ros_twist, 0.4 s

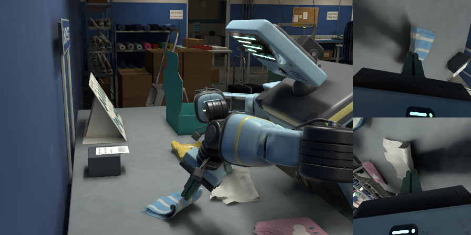R 335 -99 54, -5 54 -84, -10 -84 -53, 2. L 515 66 65, 34 -36 -87, 60 -63 49, 3. Base. Camera 750 980 515, -21 -95 -24, -98 22 0

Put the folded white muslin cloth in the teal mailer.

right_twist: {linear: {x: 0.007, y: 0.022, z: 0.086}, angular: {x: -0.26, y: -0.02, z: 0.05}}
right_gripper: {position: 0.002}
left_twist: {linear: {x: 0.033, y: -0.030, z: 0.113}, angular: {x: 0.29, y: 0.23, z: -0.11}}
left_gripper: {position: 0.001}
cmd_vel: {linear: {x: 0.000, y: 0.000}, angular: {z: 0.000}}
